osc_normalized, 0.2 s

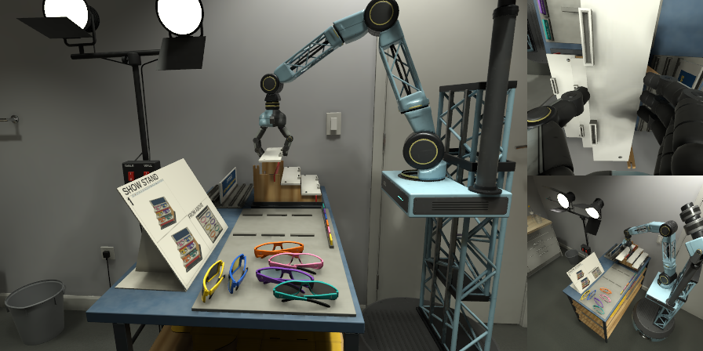R 624 -131 246, 1 0 -100, 100 -1 1, 77, tips 0 -51 176, 30 49 178, 0 49 178, -30 49 178. Base. Camera 527 1260 452, 10 -97 -22, -100 -9 -3

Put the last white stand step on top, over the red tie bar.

[0.029, -0.353, 0.021, 0.004, 0.011, 0.003, 0.18, 0.000, 0.000, 0.000, 0.000, 0.000, 0.000, 0.000, 0.000, 0.000, 0.000, 0.000, 0.000, 0.000, 0.000, 0.000]
